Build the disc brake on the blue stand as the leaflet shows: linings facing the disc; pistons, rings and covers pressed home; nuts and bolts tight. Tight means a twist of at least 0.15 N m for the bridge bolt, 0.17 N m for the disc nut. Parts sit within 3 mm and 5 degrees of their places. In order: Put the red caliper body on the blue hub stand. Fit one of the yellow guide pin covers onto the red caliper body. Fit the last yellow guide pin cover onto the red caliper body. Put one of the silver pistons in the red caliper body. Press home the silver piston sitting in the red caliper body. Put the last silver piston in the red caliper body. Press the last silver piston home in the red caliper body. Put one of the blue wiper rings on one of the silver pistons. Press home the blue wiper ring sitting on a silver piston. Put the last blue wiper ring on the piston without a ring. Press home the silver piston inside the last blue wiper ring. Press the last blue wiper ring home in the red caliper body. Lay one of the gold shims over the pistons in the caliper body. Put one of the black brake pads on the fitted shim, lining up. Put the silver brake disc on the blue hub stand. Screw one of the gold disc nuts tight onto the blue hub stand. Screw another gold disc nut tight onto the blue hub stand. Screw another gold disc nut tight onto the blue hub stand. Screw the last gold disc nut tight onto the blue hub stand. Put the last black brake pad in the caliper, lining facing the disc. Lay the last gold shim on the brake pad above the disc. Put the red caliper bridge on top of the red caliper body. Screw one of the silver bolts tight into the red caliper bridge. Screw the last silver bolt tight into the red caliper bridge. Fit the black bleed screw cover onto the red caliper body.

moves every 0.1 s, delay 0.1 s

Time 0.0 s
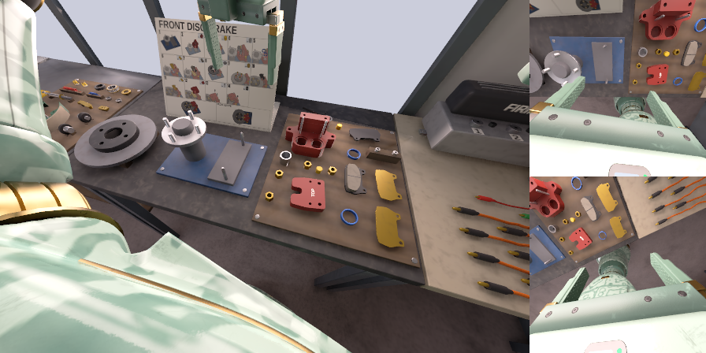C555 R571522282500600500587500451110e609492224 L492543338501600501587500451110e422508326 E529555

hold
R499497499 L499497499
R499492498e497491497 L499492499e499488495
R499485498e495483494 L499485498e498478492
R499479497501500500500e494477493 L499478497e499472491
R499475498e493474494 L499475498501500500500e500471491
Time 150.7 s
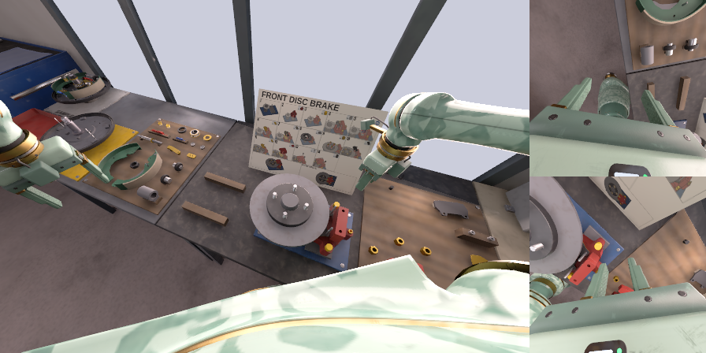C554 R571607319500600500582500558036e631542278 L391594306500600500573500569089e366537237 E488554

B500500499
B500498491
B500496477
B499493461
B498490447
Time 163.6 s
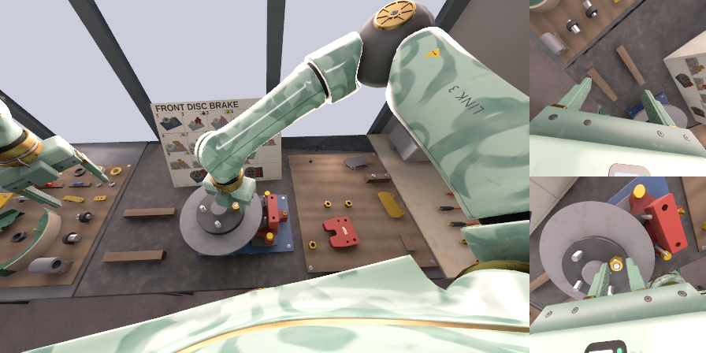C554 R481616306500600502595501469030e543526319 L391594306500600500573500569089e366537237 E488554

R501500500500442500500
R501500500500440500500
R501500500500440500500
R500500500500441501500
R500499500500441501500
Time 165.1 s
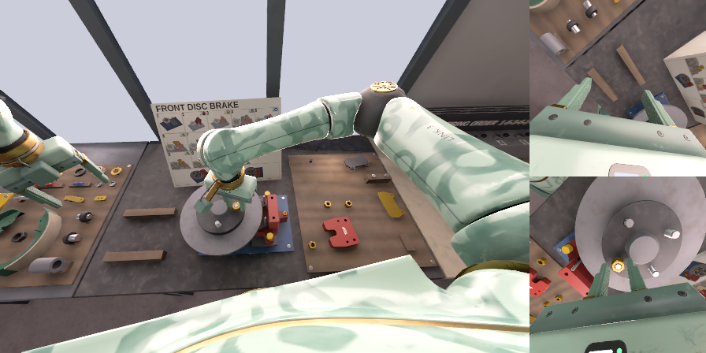C554 R481617307499600499402499519030e552551321 L391594306500600500573500569089e366537238 E488554

R500500500501440500500e501517497
R500499500501441500500
R500499499501441500500
R500500499501441501500
R500500499501441501500
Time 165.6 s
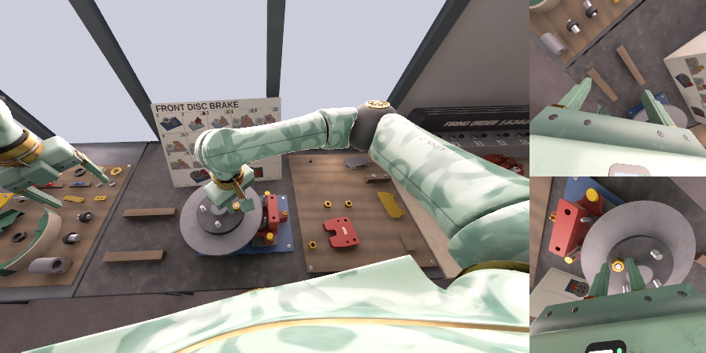C554 R481616307500600500438500422030e553558319 L391594306500600500573500569089e366537237 E488554

R500500500501443500500
R500500500501449500500
R500500500500466500500
R500499499500483500470
R500499499500494500500
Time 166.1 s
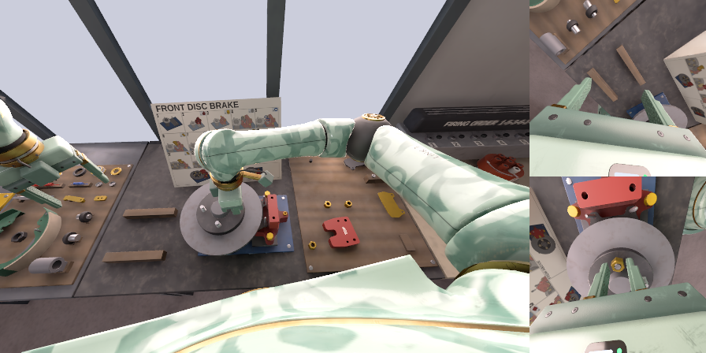C554 R481617307500600501514501401030e553564318 L391594306500600500573500569089e366537237 E488554

hold
hold
R500500500500504500500e500503499
R500500500500524500500e500498501
R500500499500546500500
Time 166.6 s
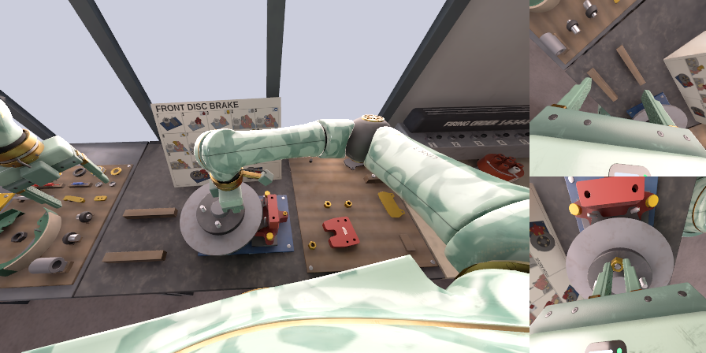C554 R481616307500600501514501401020e553565317 L391594306500600500573500569089e366537238 E488554

R500500499500558500500
R500500499500560500500
R500500499500560500500
R500500499500559500500e499488503
R500500499499559500500
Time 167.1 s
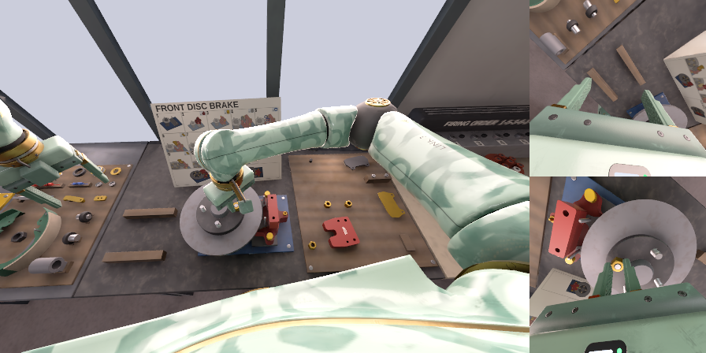C554 R480616307500600501421501439020e552557319 L391594306500600500573500569089e366537237 E488554

R500500499499560500500
R500500499500560500500
R500500499500559500500
R500500499499559500500
R500500498499560499500
